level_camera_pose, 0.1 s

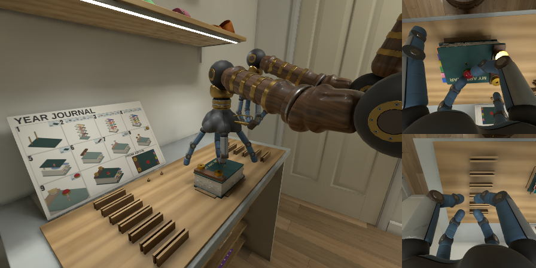R 242 210 864, 0 100 0, -99 0 -13, 38, tips 0 -29 179, 29 0 179, 1 28 179, -28 0 178. L 65 277 582, 0 100 -1, 7 -1 -100, 17, tips 0 18 163, 120 0 176, 1 -19 163, -115 0 177. Base. Camera 1168, 0 30 95, 100 1 0
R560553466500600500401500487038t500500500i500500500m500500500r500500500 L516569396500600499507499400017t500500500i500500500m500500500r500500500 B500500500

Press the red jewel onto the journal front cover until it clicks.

Rm500499500 L517570397500600500512500401002t500493495m499510493
